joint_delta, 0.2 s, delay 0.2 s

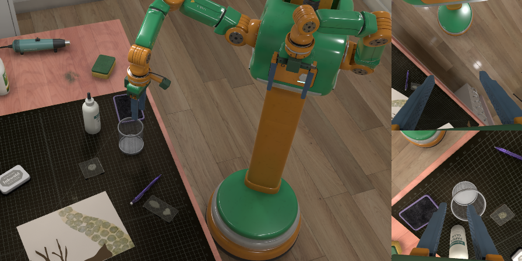R joints 0 114 -27 98 -69 62 -86, 274 -428 149, 1 -3 -100, 99 -12 1, 36. L joints 151 2 -109 72 -28 98 -116, 278 -6 393, 0 0 -100, 0 100 0, 80. Torso joints 761. Camera 1323 -13 1371, -64 -14 -76, -28 96 6

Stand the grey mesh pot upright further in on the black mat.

R502477461465516476535500 L500501500501500500500500
